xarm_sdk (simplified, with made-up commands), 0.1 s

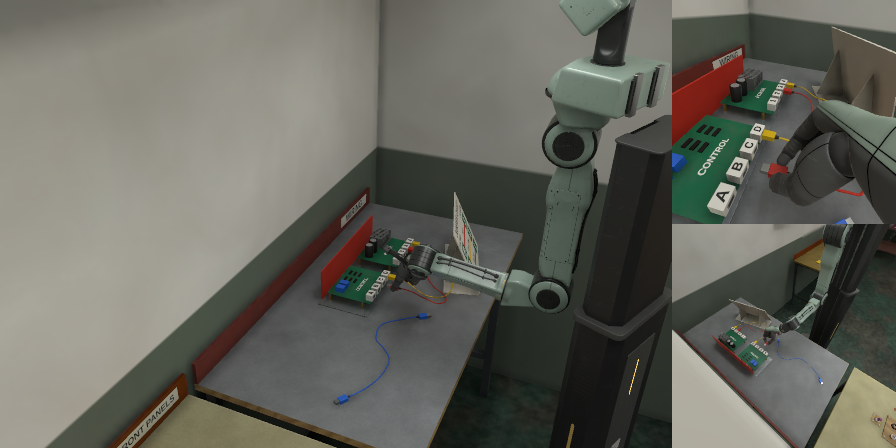R 541 61 81, 45 16 -88, 34 -94 0, 3, tips 19 40 148, 21 72 150, 8 54 76, -13 51 67. Base. Camera -627 1315 1221, 67 -57 -48, -66 -75 -1
arm.set_servo_cartesian([540.8, 61.1, 80.6, 180.0, -28.7, 19.6])
arm.set_gripper_position(25)
arm.move_thumb(19.4, 40.4, 148.5)
arm.move_index(21.3, 71.7, 149.7)
arm.move_middle(8.3, 54.0, 76.2)
arm.move_ring(-13.4, 51.3, 67.2)
base.move(0.0, 0.0, 0.0)

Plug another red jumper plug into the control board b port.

arm.set_servo_cartesian([548.4, 64.3, 71.5, 180.0, -28.6, 19.6])
arm.set_gripper_position(0)
arm.move_thumb(19.8, 48.4, 145.9)
arm.move_index(22.3, 63.5, 147.2)
arm.move_middle(8.2, 53.7, 76.4)
arm.move_ring(-13.4, 50.5, 67.7)
